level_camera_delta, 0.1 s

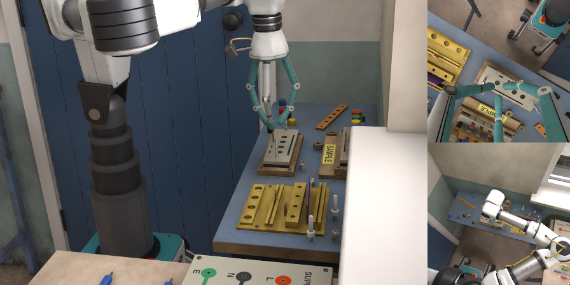R 98 465 1135, 3 100 -1, 25 0 97, 19, tips 0 -16 199, 14 8 199, -14 8 199. Base. Camera 569, -3 41 91, 100 7 0

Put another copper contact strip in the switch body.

R494506432500499501499t500500500i500500500m500500500 B500500500
